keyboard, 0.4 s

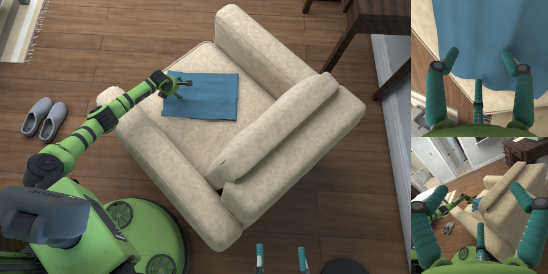R 148 724 34, 2 7 100, 99 -15 -1, 102. L -134 1306 765, 22 91 34, 49 20 -85, 77. Camera 1782, 0 93 37, 100 0 0

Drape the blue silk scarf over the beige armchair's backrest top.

-
